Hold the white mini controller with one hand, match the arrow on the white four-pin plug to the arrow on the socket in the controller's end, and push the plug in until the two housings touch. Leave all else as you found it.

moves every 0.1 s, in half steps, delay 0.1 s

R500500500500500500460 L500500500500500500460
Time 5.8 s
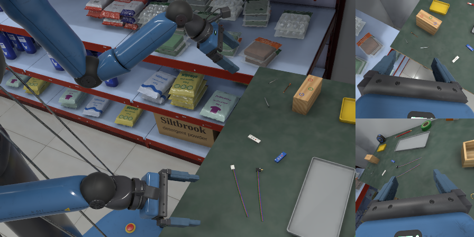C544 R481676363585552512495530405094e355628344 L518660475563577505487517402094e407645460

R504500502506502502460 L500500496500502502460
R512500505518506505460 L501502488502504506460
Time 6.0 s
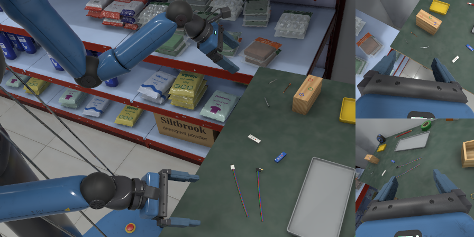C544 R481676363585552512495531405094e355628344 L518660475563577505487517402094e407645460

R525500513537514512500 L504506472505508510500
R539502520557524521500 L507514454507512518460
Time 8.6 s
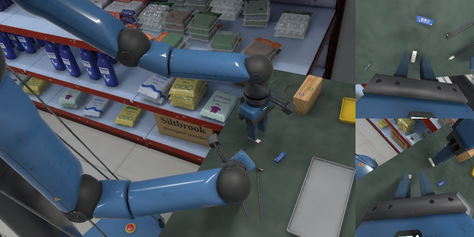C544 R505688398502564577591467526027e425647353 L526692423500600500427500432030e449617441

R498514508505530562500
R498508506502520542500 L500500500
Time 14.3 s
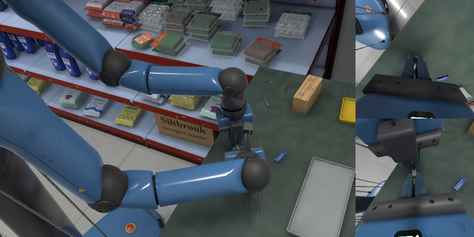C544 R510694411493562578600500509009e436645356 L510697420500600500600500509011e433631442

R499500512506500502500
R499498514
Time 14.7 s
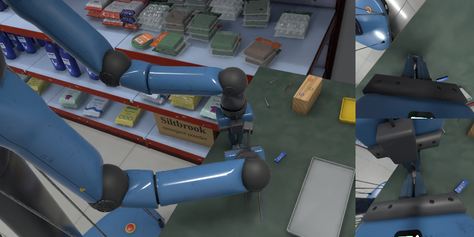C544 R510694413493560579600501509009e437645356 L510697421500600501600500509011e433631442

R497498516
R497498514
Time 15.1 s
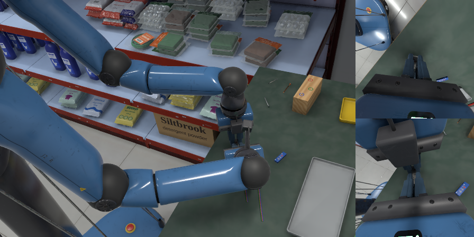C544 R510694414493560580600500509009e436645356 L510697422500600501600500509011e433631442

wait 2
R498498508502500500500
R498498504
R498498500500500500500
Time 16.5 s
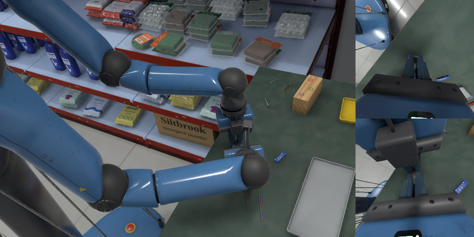C544 R510694413493562578600501509009e436645356 L510697420500600500600500509011e433631442

R500510500 L500510500
R500514502 L498514500
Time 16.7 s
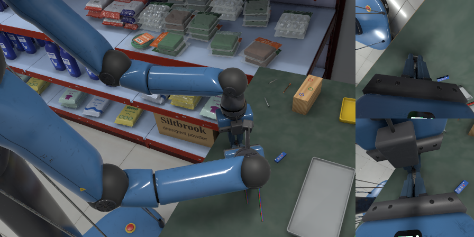C544 R510694413493562578600500509009e436645356 L510697420500600500600500509011e433631442

R498516502 L498516500
R500512502 L500512500
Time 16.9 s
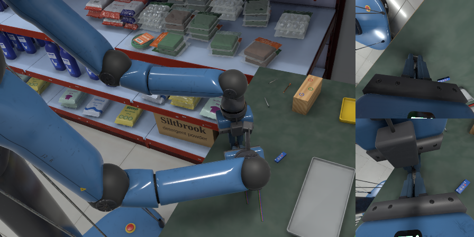C544 R510696413493562578600501509009e437645356 L510699420500600500600500509011e433631442

R500506502 L500506500
R500502502
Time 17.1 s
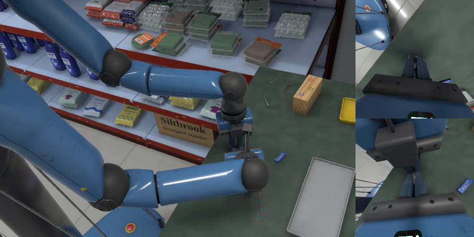C544 R510698413493562578600500509009e437644356 L510700420500600500600500509011e433631442

L498502498
hold
hold
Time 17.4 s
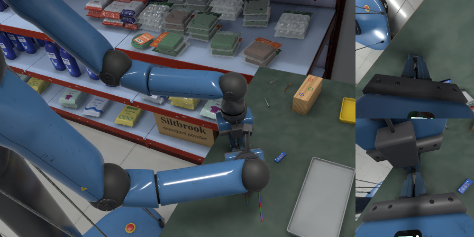C544 R510698413493562578600500509009e437644356 L510700420500600500600500509011e433631442

R498502502500500500511 L498502498500500500511
hold
hold
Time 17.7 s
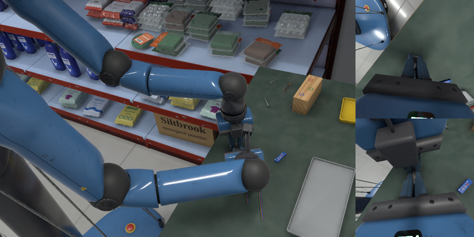C544 R510698413493562578600500509009e437644356 L510700420500600500600500509011e433631442

R500500500
hold
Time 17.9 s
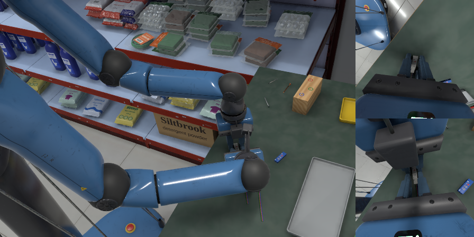C544 R510698413493562578600500509020e437644356 L510701420500600500600500509022e433631442

hold
R500496500 L500498502
R500492498 L500494504
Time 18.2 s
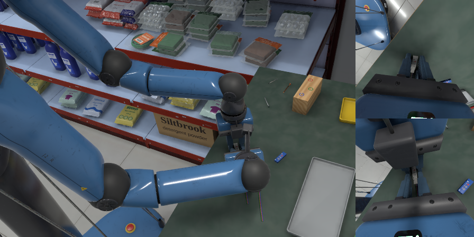C544 R510698413493562578600500509020e437644356 L510701420500600500600500509022e433631442

R500484492500500500540 L498484508500500500538
R499476486 L499474512
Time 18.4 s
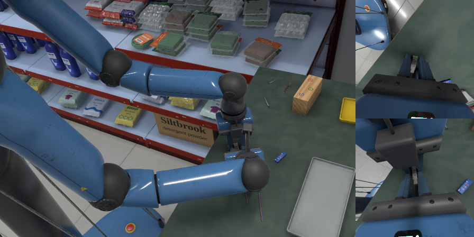C544 R510697413493562578600500509020e437644356 L510700421500600500600500509022e433631442

R501464480 L497462520
R502452470 L496452530
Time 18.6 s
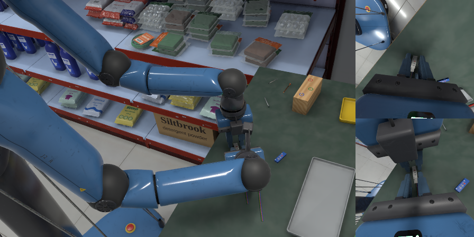C544 R510694411493562578600500509020e436645355 L509696422500600500600500509029e432632443

R502446464 L496446536
R504446462 L498446538
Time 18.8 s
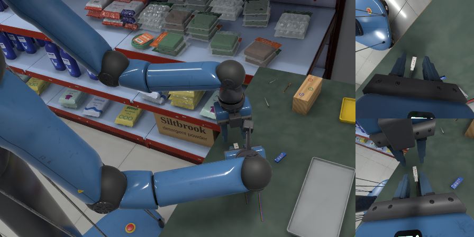C544 R510690408493562578600500509035e435645355 L509692425500600500600500509051e431633444

R502454468 L498456534
R503470478 L497472524
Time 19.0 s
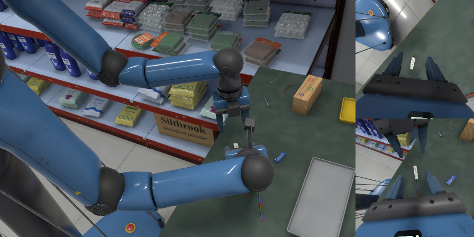C544 R511682403493562578600500509060e435645354 L509685430500600500600500509060e430634447

R501484488 L499484514
hold
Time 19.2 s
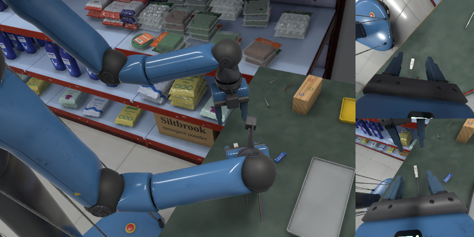C544 R511680401493562578600500509060e436645353 L508682433500600500600500509060e430634447

L500498500
hold
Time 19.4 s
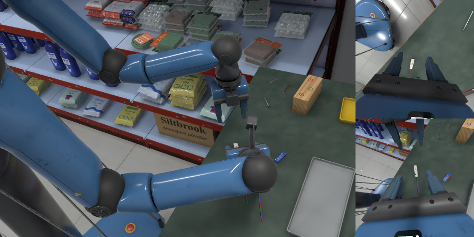C544 R511679401493562578600500509060e436645353 L508682433500600500600500509060e430634447

hold
hold
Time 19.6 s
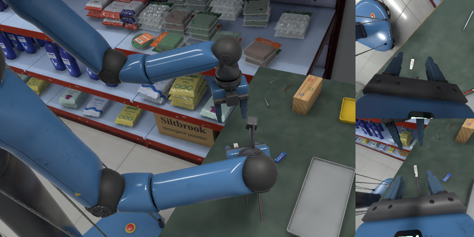C544 R511679401493562578600500509060e436645353 L508682433500600500600500509060e431634447

hold
hold
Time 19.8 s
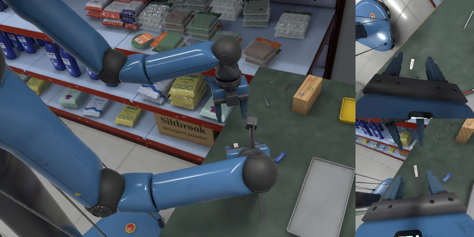C544 R511679401493562578600500509060e436645353 L508682433500600500600500509060e431634447

hold
hold
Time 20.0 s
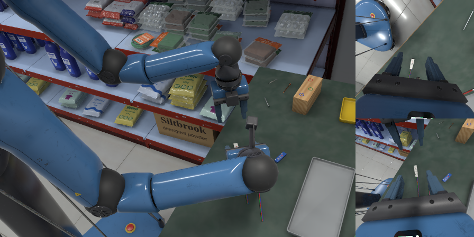C544 R511679401493562578600500509060e436645353 L508682433500600500600500509060e431634447

hold
hold
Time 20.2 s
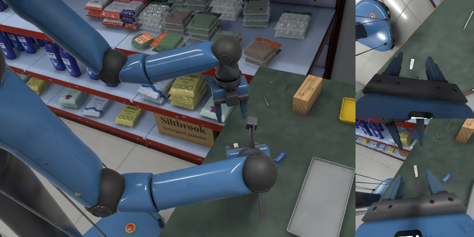C544 R511679401493562578600500509060e436645353 L508682433500600500600500509060e431634447

done
